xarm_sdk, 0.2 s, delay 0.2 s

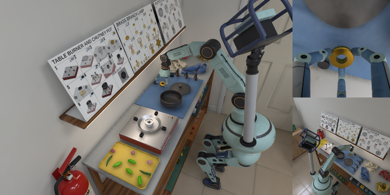R 568 -93 880, 13 0 -99, 19 98 2, 50, tips 0 -32 146, 29 17 146, -28 18 146. Base. Camera 28 1108 1791, 40 -67 -62, -88 -46 -7
arm.set_servo_cartesian([567.8, -93.3, 880.4, 178.8, 7.5, 169.0])
arm.set_gripper_position(300)
arm.move_thumb(0.0, -32.3, 145.8)
arm.move_index(29.1, 16.7, 146.1)
arm.move_middle(-28.4, 17.7, 146.1)
base.move(0.0, 0.0, 0.0)

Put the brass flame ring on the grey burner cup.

arm.set_servo_cartesian([548.0, -11.7, 931.1, 178.9, 6.6, 168.9])
arm.set_gripper_position(211)
arm.move_thumb(0.0, -2.3, 131.8)
arm.move_index(-8.4, -4.7, 122.8)
arm.move_middle(7.6, -5.8, 122.7)
base.move(0.0, 0.2, 0.0)
